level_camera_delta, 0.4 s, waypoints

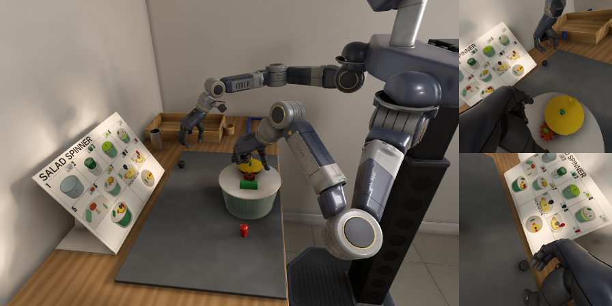R -160 517 951, -5 100 8, -84 0 -55, 39, tips 15 20 124, 23 74 125, 6 74 125, -10 40 67, -21 39 59. L 54 458 699, 7 98 16, 91 0 -41, 67, tips 15 9 124, 15 -103 125, 6 -43 74, -10 -40 65, -22 -39 60. Base. Camera 637, -1 51 86, 100 2 0

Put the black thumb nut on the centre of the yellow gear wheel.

R446547480491532496499t500499500i500500500m500500500r500500499l500500500 L496501466534481487501t500501500i500500501m500500500r500500500l500499499 B500500500
